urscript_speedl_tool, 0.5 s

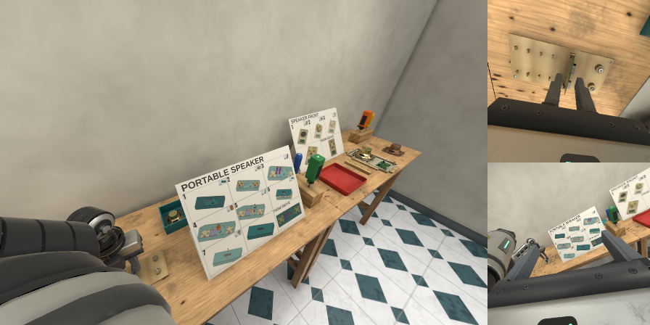R 327 157 -41, -51 7 86, 84 25 48, 110. L -319 505 207, 0 100 0, 84 0 54, 24. Base. Head 34 34. Camera 560, 0 56 83, 100 0 0

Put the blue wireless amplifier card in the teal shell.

speedl(in_tool([0.000, 0.000, 0.000, 0.00, 0.00, 0.00]), a=5) # right
rq_move(0) # right
speedl(in_tool([0.001, 0.000, 0.029, -0.01, 0.00, 0.00]), a=5) # left
rq_move(200) # left
set_base([0.000, 0.000, 0.000])
set_head([0.00, 0.00])
